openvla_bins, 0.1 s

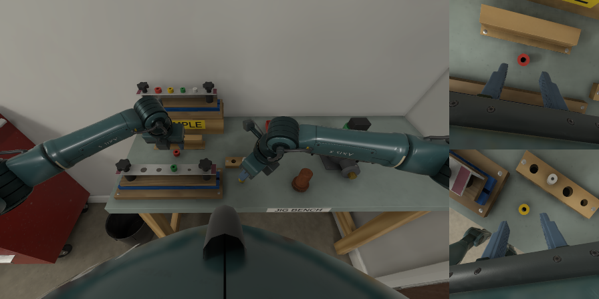R 74 65 568, -22 46 86, 70 -54 46, 50. L -177 -12 638, -2 36 93, 100 1 1, 51. Base. Head 0 49. Camera 555, 0 -66 -75

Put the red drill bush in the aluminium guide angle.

127 129 129 128 128 128 95 128 129 130 130 128 128 103 128 128 128 128 128
